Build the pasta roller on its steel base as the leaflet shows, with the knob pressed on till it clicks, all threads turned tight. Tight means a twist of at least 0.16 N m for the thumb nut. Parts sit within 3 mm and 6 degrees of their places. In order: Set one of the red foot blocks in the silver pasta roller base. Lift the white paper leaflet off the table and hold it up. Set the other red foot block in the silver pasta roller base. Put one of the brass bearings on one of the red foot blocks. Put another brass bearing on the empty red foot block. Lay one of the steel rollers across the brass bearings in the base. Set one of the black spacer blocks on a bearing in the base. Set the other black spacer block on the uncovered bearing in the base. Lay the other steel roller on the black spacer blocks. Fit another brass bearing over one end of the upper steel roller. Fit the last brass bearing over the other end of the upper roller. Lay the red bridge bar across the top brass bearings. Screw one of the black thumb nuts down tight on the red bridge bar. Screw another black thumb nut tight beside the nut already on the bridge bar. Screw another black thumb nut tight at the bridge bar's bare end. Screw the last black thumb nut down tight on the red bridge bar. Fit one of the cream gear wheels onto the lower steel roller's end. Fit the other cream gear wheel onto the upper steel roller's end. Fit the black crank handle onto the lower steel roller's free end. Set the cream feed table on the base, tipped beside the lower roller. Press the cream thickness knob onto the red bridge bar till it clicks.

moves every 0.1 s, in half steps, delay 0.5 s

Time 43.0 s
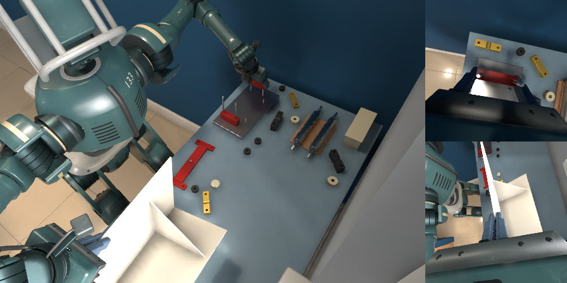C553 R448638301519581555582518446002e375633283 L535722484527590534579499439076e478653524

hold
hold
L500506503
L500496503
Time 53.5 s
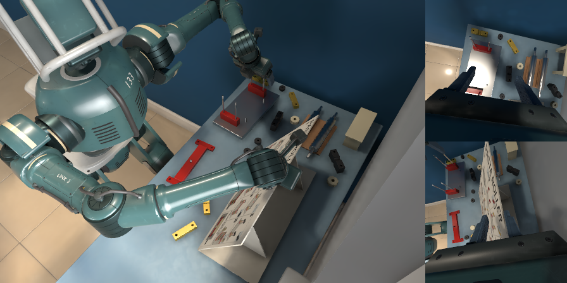C553 R539670355527583550584506445038e450635316 L533684456527590534579499439087e503647510

hold
R500494500500500500505
R500484500 L500500503500500500488
R500466500 L503500521500508503500
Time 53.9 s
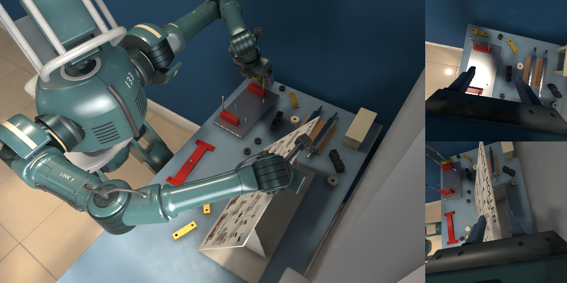C553 R540672354528583549584504445045e451636317 L533684456527590534579499439087e503647510

R494450498 L507498544501518508481
R468444485 L510498567501530517500
R440448468 L511500582501542523484
R421460457e430472422 L511500584502552525500e420518544
R412472454 L512502583500556527484e426500536
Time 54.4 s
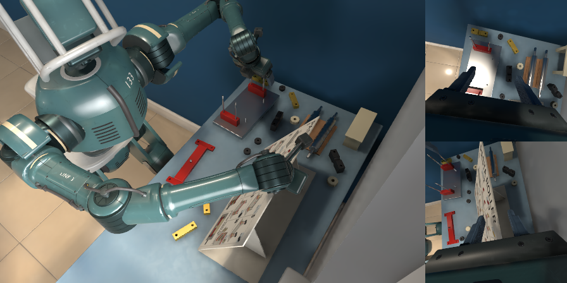C553 R540669354528583549584504445050e451634318 L533684457527590534579500438077e502647511

R409488454 L512510580499556526500e428484530
R409504452 L512518574499556523500e436476524
R411520453 L511530566497558521500e451480516
R412534454 L508546558496558520500
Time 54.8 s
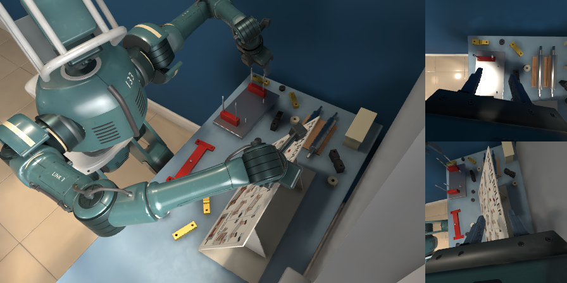C553 R531658349528582549584504445050e441628307 L535684472522593528560509420050e486653521

R418540457 L507560546494558519500
R425542461 L504570538494560516500
R440538468e462516482 L502580528492560515500e487504502
R458526478e452512484 L500586524491558513500e497506503
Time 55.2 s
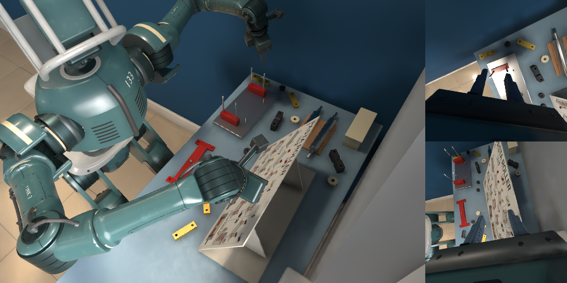C553 R512656339529582549584504445050e422629292 L538687489514597518519515403038e472649526

R477514490 L503588521489552512500e504502498
L503584518491544510500e512504495
L502570513495530506500
L500550506497514500500
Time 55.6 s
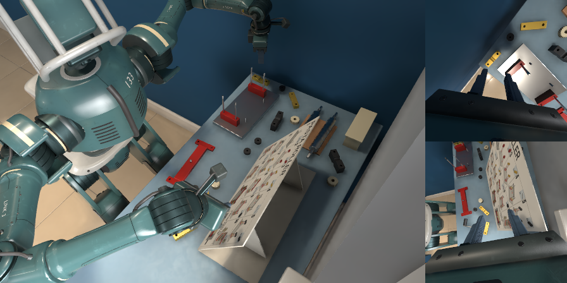C553 R494664330528582549584504445050e406634284 L539701499507599509473510404038e468649527

L499526501
hold
L500500500500500500500
hold
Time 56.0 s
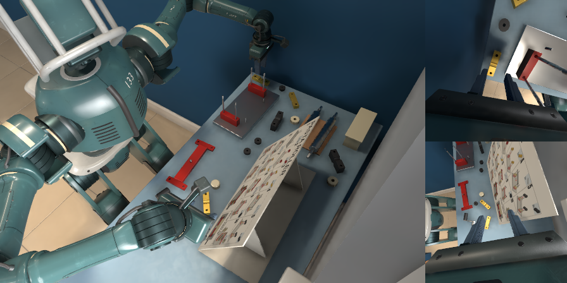C553 R490667328528582549584504445050e403636283 L540720504500600500441500419038e470650527

L500502500
L503518503500498500500
L506534505
L506536502
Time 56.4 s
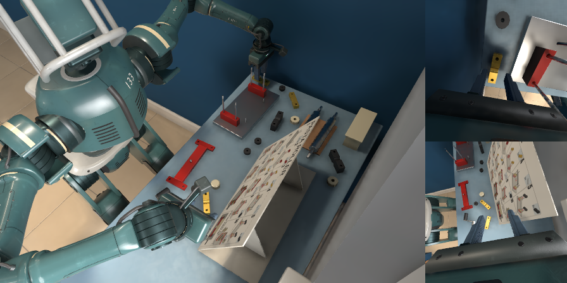C553 R490667328528582549584504445050e403636284 L540725504500600500438500422038e471649527

L501530501
L500518500
hold
hold
L500498500500498500472
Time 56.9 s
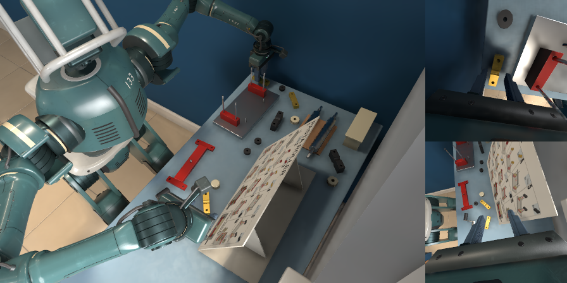C553 R490667328528582549584504445050e403636284 L540730505500600500438500421038e473649526

hold
hold
hold
hold
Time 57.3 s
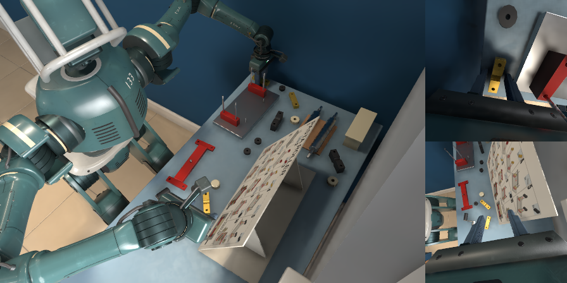C553 R490667328528582549584504445050e403636284 L540733505500600500438500421038e474649526

hold
hold
hold
L499478499e490504502
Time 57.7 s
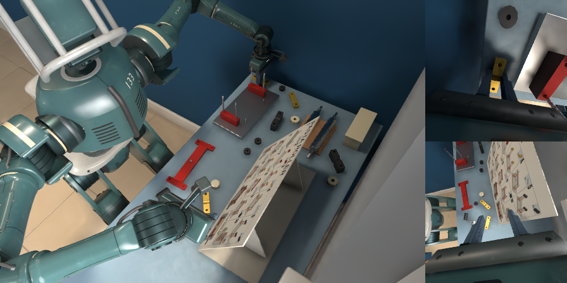C553 R490667328528582549584504445050e403636284 L540733505500600500439500421020e474649526

L497452495e482502505
R499500499 L493426483e479498505
L489410477e479498505
L487404472e483498504
L486406471e489496503
L485408465e496498502
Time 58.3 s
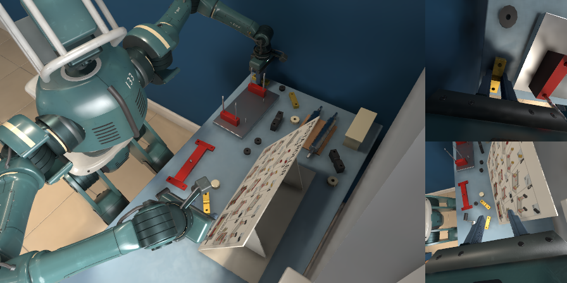C553 R490667328528583549584504445050e403635283 L540730505500600500439500421020e472650526

L481412459e503502500
L476434446
L471462437
L476494449
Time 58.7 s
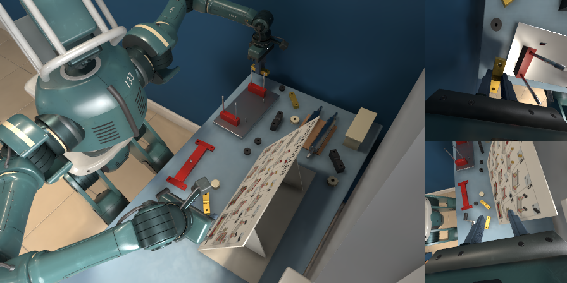C553 R490667328528582549584504445050e403635283 L538710499500600500439500421020e468649527

L484518470
L494518486
hold
L500500500
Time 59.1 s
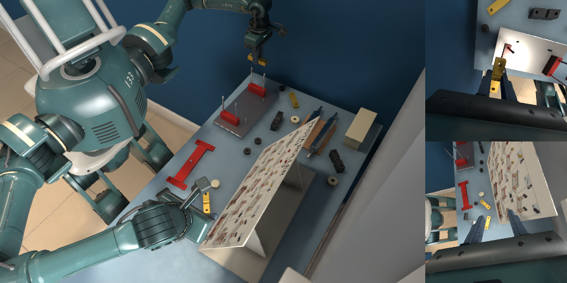C553 R490667328528582549584504445050e403635283 L533694489501600500439500421020e469649527

hold
hold
hold
L514500502503500500500
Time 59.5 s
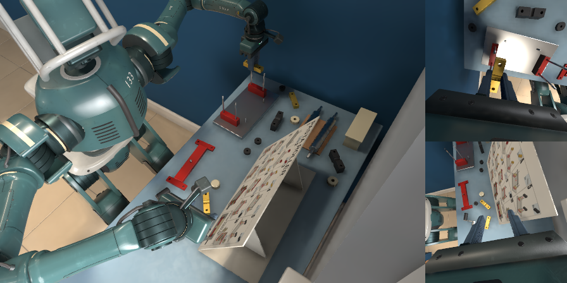C553 R490667328528582549584504445050e403635283 L530696483500600500439500421020e469648527

L526504504506500500500
L524508503506500500500
L514512502504500498500
L504512501
L501514499
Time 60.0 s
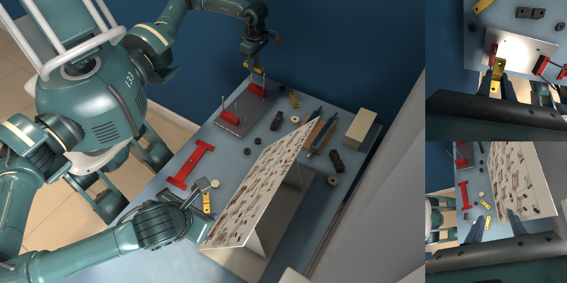C553 R490667328528582549584504445050e403635283 L531696483500600500439500421020e470648527

L500512497
L501506496
L501502496
hold
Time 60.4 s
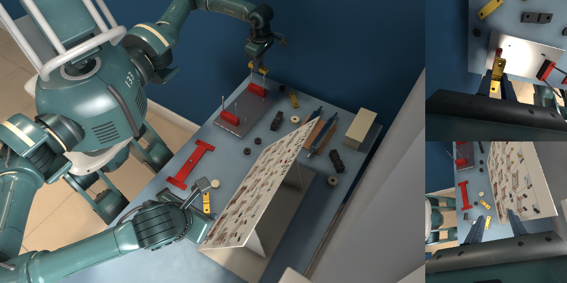C553 R490667328528582549584504445050e403635283 L535699484501600503439503421020e474648526

hold
hold
L500504497e501506501
L500510497e501506501
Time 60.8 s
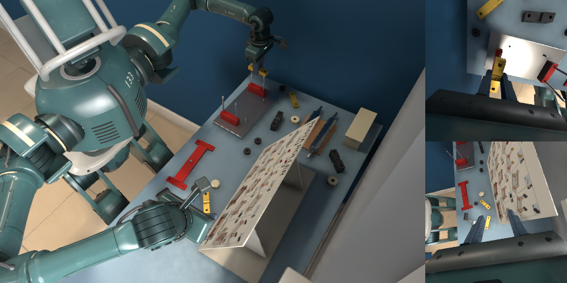C553 R490667328528582549584504445050e403635283 L535701484500600504439503421020e474647526

L501514496e501502501
L501518496e500500503
L501530499493500499500e493500505
L500544500489500498500e488502505
L500556500491500498500e493502505
L500560500e504500501
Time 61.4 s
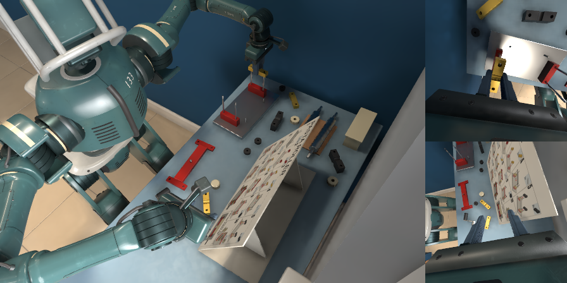C553 R490667328528582549584504445050e403635283 L535702484501600504439503421020e474648526

L500550500e510498498
L500536500e508500499
L500518500e506500500
L499506499e501500501
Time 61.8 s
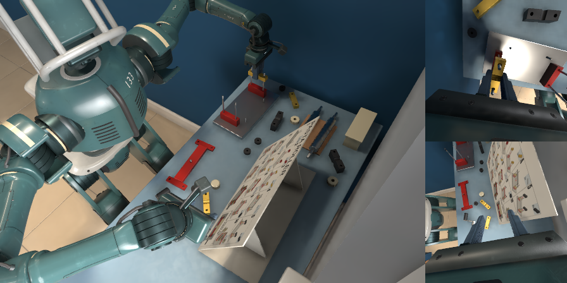C553 R490667328528582549584504445050e403635283 L535712484502600498439500421020e472648526

Le500502500
hold
L500500500499500501510
L500500500500500500508
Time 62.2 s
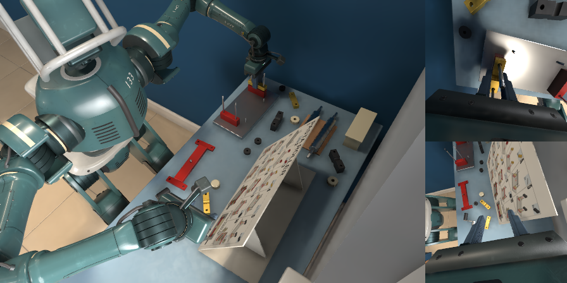C553 R490667328528582549584504445050e403635283 L535720484502600498439500421020e474648526

hold
hold
L500496500
L500474500
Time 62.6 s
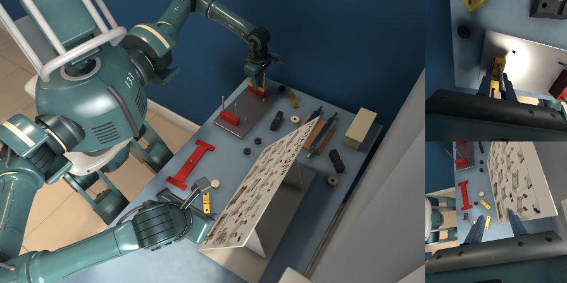C553 R490667328528582549584504445050e403635283 L535720484502600499439500421020e474648526

L500448500500498500511
L500420503500496500500
L501406496499492499519e493506502
L498416466500490497500e513508498
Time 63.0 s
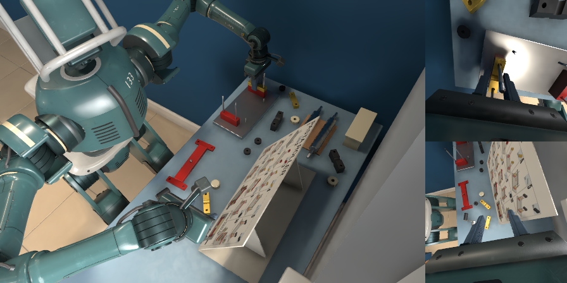C553 R490667328528582549584504445050e403635283 L535720484502600499439500421028e474648526

L493436435501488499513e538502491
L490460411501486499500e556498483
L490482397501486496513e567498476
L489494392500486494500
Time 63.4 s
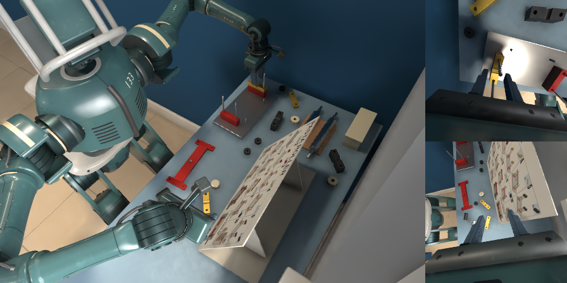C553 R490667328528582549584504445050e403635283 L535704483502600498441500419048e471648527

L489500392498486496514
L489502394500484497500
L489500394498482496514
L488500393498482496500
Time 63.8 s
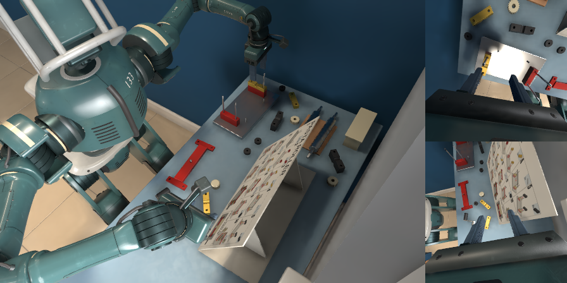C553 R490667328528583549584504445050e403635283 L533694465505600499450502414069e482648523

L488500393498482496500
L487500395498482496500
Re500502500 L482500396497482495500e570492407
L473504398497484495500
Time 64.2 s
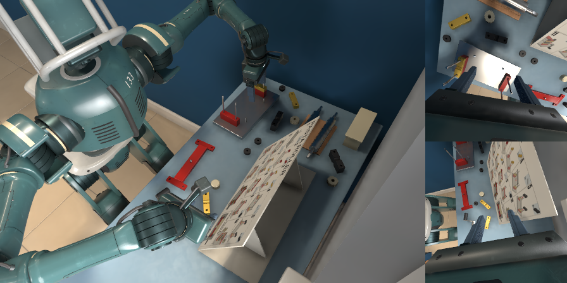C553 R490667328528583549584504445050e403635283 L531694445508600500459503409088e501647512

L462508402498484493500
L449522412498482496500
L440532420498482496500
L435538426497484495500e524512398
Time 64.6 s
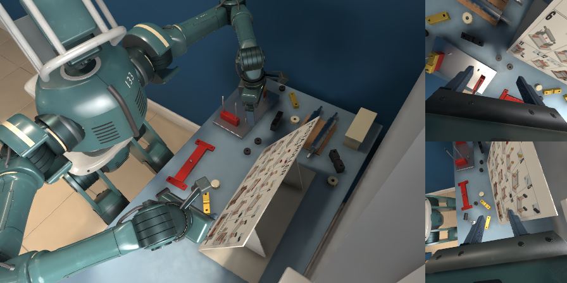C553 R490667328528583549584504445050e403635283 L528694421511599500472503404095e518647492

L433542427496484496500e515516399
L434542430496484496500e506518393
L432544432498486496500
L432544432498488496500
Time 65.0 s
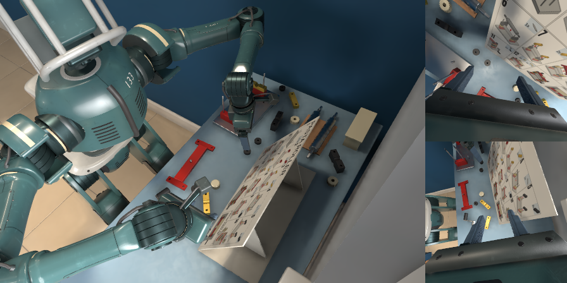C553 R490667328528583549584504445050e403635283 L516699398515599502486504401095e528648469

L434546430497488497500
L435546432497488497500
L441548437497490497500
L462548458
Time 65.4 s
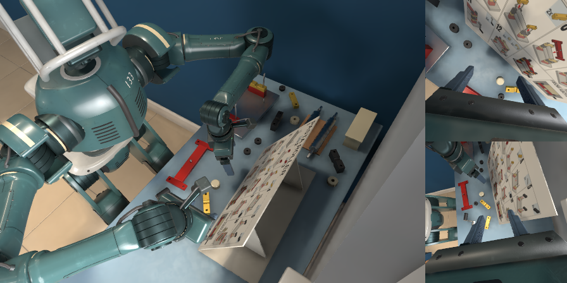C553 R490667328528583549584504445050e403635283 L503707384518598502497502400095e530652445

L485542478497498500500
L497524492
hold
L500500500
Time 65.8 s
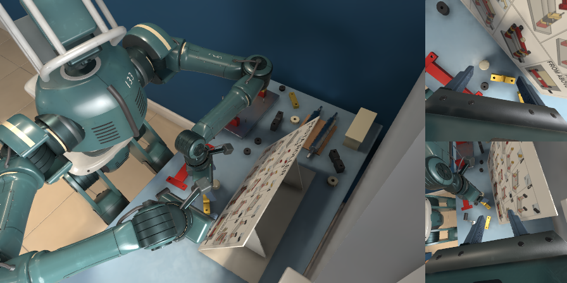C553 R490667328528583549584504445050e403635283 L489717369520598503506501400095e524660423

hold
L500502500
L501516501
L503532503
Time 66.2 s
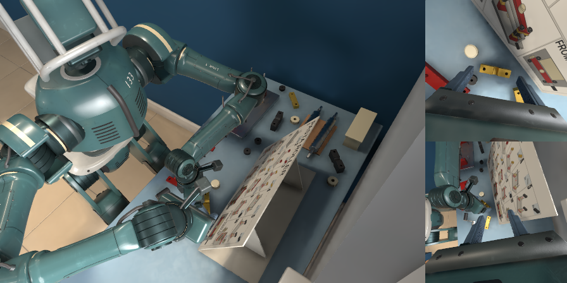C553 R490667328528583549584504445050e403635283 L485725364521598502508500400095e522663420

L504534504
L504526501
L503514500
hold
hold
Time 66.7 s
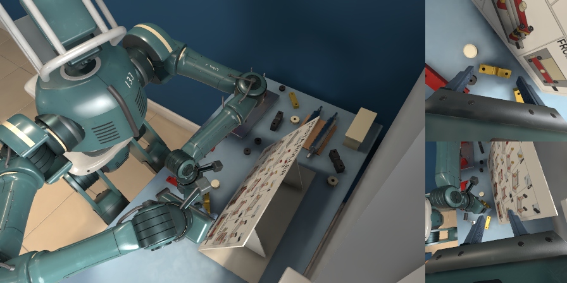C553 R490667328528582549584504445050e403635283 L485727365521598502508500400095e522665421

L500500500500500500470
hold
hold
hold
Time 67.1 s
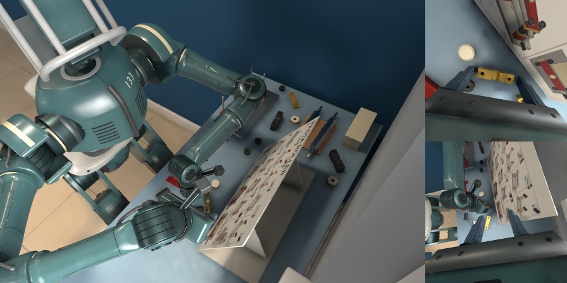C553 R490667328528582549584504445050e403635283 L486732365521598502508500400095e522667421

hold
hold
hold
hold
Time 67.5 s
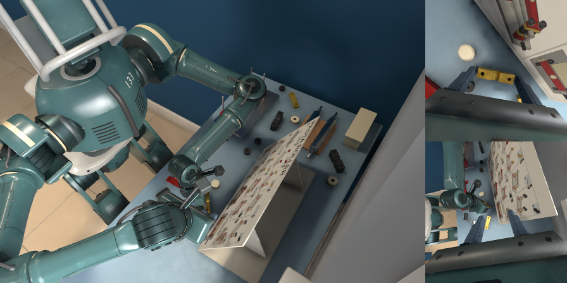C553 R490667328528582549584504445050e403635283 L486732365521598502508500400079e522667421

L502478507500504500500
L505454518501510501500
L511438536504524504500e525454538
L514430553506540505500
L517426566505552507500
L518430570506558508500
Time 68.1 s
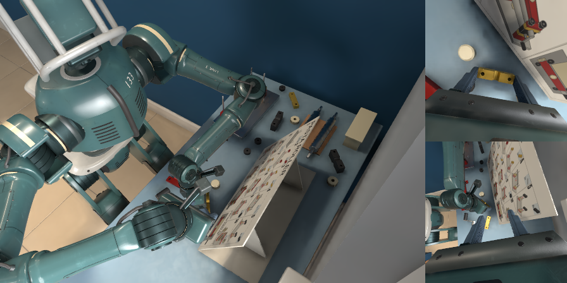C553 R490667328528582549584504445050e403635283 L486731365521598502507500400075e522666422

L518432567506560508500
L516434563505560507500
L515438561502562507500
L516442560502562507500
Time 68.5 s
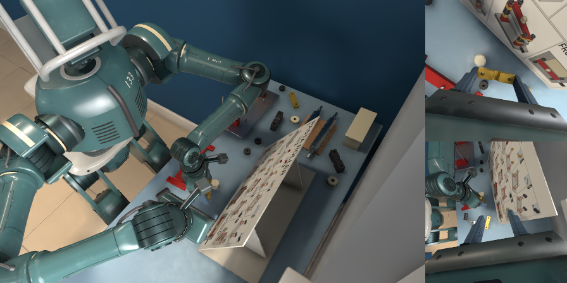C553 R490667328528582549584504445050e403635283 L488717374518598499484502401075e528656434

L516446560503562505500
L516450563502562504500
L518458567499562504500
L520466571496562504500
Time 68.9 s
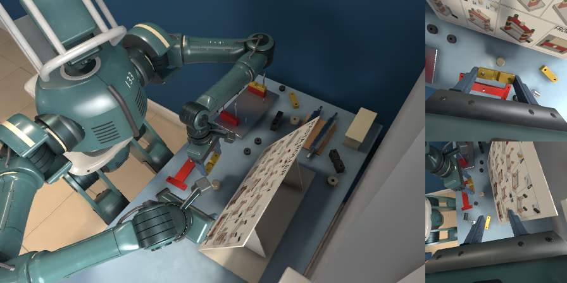C553 R490667328528582549584504445050e403635283 L492703389511599495442503419075e530647455

L521476575496562504500
L522484578497562503500
L520492582496564502500
L522500587493564502500
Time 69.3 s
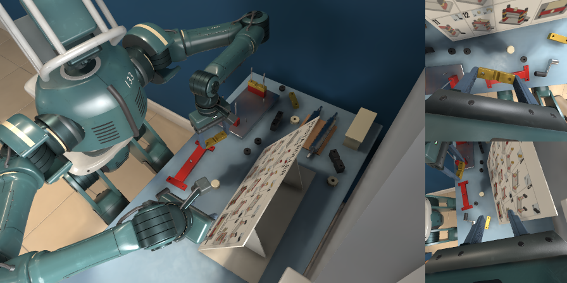C553 R490667328528582549584504445050e403635283 L496691403504600492411500454075e526644477

L525510589492562501500
L528514592492558501500e392508583
L525518592493554499500e396508566
L523520585493546499500e409508548
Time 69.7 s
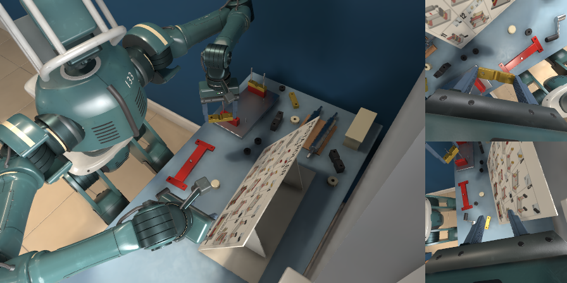C553 R490667328528582549584504445050e403635283 L501686420497599488400497500075e511646502

L518524561496532499500e437504529
L511526536497518500500e465500515
L505516515e486500506
L502504504e497500503
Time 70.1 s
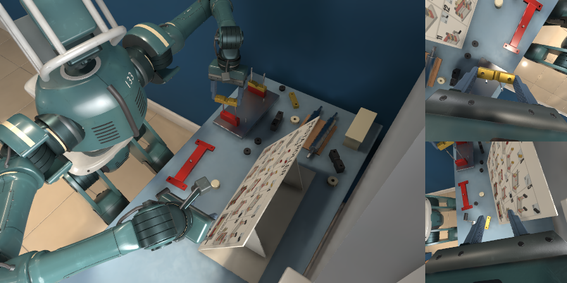C553 R490667328528582549584504445050e403636283 L506689440490598484410498543075e487648521

L500500500e500502500
hold
hold
hold
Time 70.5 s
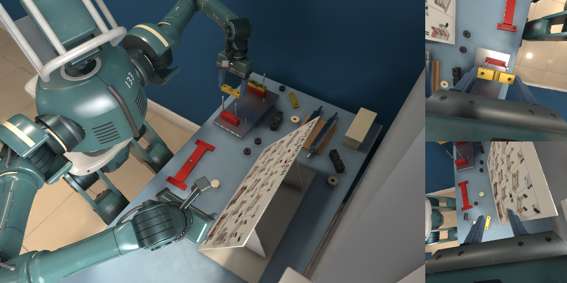C553 R490667328528582549584504445050e403635283 L510694451487598483421500561075e478648525

L491502489503500500500
L485506478506500500500
L488510481507500501500
L491514489504500501500
